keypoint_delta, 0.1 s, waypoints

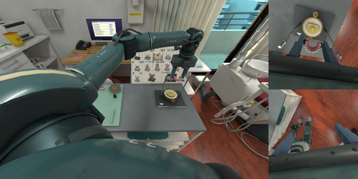R 455 66 -30, 0 100 0, 74 0 -67, 110. L 253 342 453, 0 100 -1, 100 0 -3, 50. Base. Head 42 45. Camera 542, 0 71 71, 100 0 0

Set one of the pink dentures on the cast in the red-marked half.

R499501500 L496576498498500499507501505 B500500500 E497499
